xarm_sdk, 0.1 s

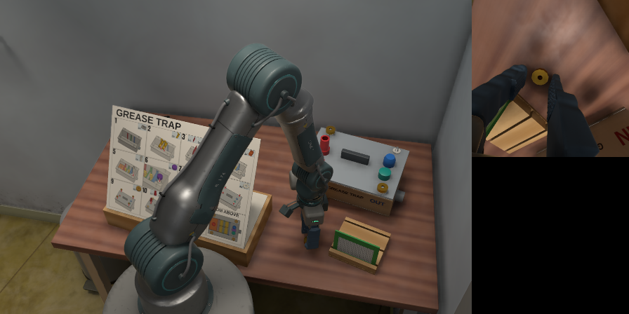R 214 -378 32, 0 0 -100, 100 -8 0, 38. Base. Camera -573 -78 1197, 69 -10 -72, -20 -98 -6
arm.set_servo_cartesian([214.5, -377.8, 32.1, 179.8, 0.1, 85.4])
arm.set_gripper_position(362)
base.move(0.0, 0.0, 0.0)

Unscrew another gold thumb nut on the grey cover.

arm.set_servo_cartesian([213.7, -386.4, 58.9, 179.9, 0.1, 67.9])
